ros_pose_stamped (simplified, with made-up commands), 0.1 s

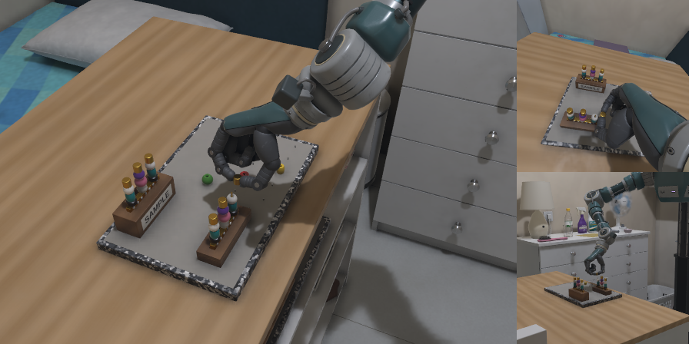R 531 -31 86, 7 40 -91, 98 -18 0, 3, tips 18 32 106, 19 56 107, 6 44 69, -10 41 61, -22 40 55. Base. Camera 276 401 571, 33 -66 -68, -90 -45 -1
pose: {position: {x: 0.5307, y: -0.0312, z: 0.0864}, orientation: {x: -0.750, y: -0.627, z: -0.160, w: 0.135}}
gripper: {position: 0.0028}
thumb: {thumb_x: 0.0178, thumb_y: 0.0321, thumb_z: 0.1062}
index: {index_x: 0.0192, index_y: 0.0560, index_z: 0.1072}
middle: {middle_x: 0.0062, middle_y: 0.0439, middle_z: 0.0692}
ring: {ring_x: -0.0096, ring_y: 0.0407, ring_z: 0.0614}
little: {little_x: -0.0216, little_y: 0.0403, little_z: 0.0552}
base: {forward: 0.0000, left: 0.0000, turn_left: 0.000}

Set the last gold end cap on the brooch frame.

pose: {position: {x: 0.5307, y: -0.0314, z: 0.0862}, orientation: {x: -0.751, y: -0.626, z: -0.160, w: 0.135}}
gripper: {position: 0.0000}
thumb: {thumb_x: 0.0178, thumb_y: 0.0341, thumb_z: 0.1060}
index: {index_x: 0.0195, index_y: 0.0545, index_z: 0.1063}
middle: {middle_x: 0.0062, middle_y: 0.0439, middle_z: 0.0690}
ring: {ring_x: -0.0097, ring_y: 0.0415, ring_z: 0.0615}
little: {little_x: -0.0214, little_y: 0.0403, little_z: 0.0550}
base: {forward: -0.0001, left: -0.0001, turn_left: 0.000}
